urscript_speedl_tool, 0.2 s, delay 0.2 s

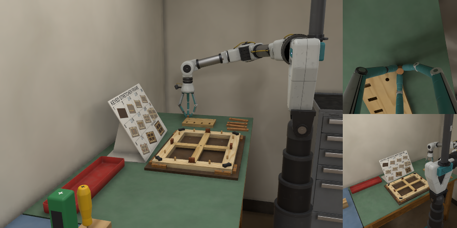R 90 527 1825, 0 100 0, 90 0 43, 13, tips 0 -12 199, 12 6 199, -12 6 199. Base. Camera 556, -1 27 96, 100 2 0

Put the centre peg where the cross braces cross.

speedl(in_tool([0.004, 0.002, -0.031, 0.00, 0.00, 0.00]), a=5)
rq_move(255)
set_thumb([0.000, 0.000, 0.000])
set_index([0.000, 0.000, 0.000])
set_middle([0.000, 0.000, 0.000])
set_base([0.000, 0.000, 0.00])
